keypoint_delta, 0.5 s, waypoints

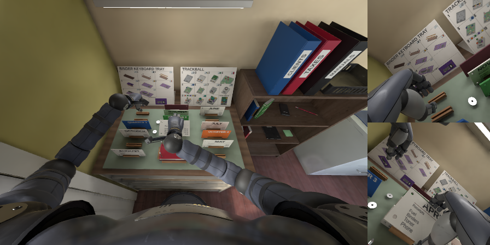R -53 562 372, 2 93 37, -4 -37 93, 87, tips 15 -9 124, 21 93 125, 4 93 125, -12 92 121, -27 87 110. L -250 540 497, 1 99 16, -1 16 -99, 20, tips 15 -29 124, 21 -64 125, 3 -64 125, -13 -65 122, -28 -67 110. Base. Head 0 54. Camera 716, 0 81 58, 100 0 0

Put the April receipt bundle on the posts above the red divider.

R490534472509483434512550419t500504501i500498500m500499500r500500500l499503499 L498503500499500506499501497t500500500m500500500l500500500 B500500500
